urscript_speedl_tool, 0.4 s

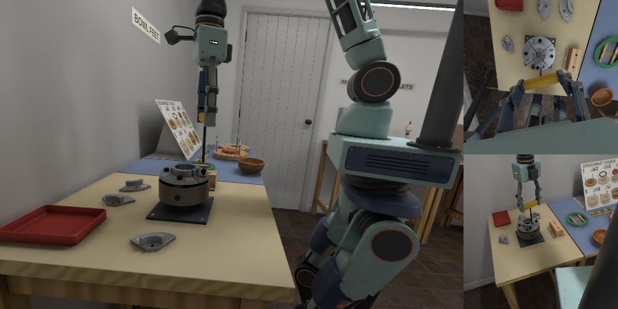R -60 29 510, 0 100 0, -32 0 95, 79. Base. Camera 268, 2 22 97, 100 -8 0

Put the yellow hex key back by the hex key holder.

speedl(in_tool([0.004, 0.189, 0.039, -0.02, 0.00, 0.40]), a=5)
rq_move(128)
set_base([0.000, 0.000, 0.000])
